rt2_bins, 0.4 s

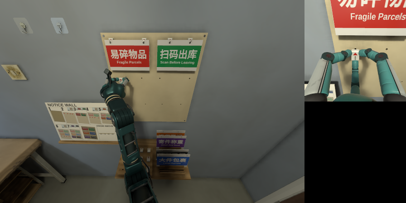R -93 601 532, 8 100 4, 87 -6 -50, 21, tips 0 -19 152, 16 9 152, -17 10 151. Base. Head 86 33. Camera 36 89 734, 6 84 -54, 100 -7 0

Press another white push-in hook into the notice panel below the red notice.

0 129 140 128 126 127 128 244 128 128 128 128 128 128 128 128 128 128 128 128 128 128
